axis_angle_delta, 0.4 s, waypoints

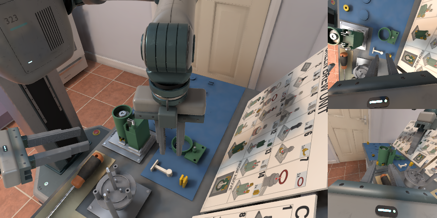R 435 -191 99, 39 86 -34, 91 -42 0, 46. L 651 -114 105, -1 0 -100, 92 38 -1, 26. Camera 808 -386 538, -38 61 -70, 87 49 -4

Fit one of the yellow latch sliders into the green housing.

right position: 0.0 0.0 0.0; rotation: 0.25 -0.96 -0.12 0.1
left position: 4.1 -1.6 -4.1; rotation: -0.02 -0.03 -1.00 21.5
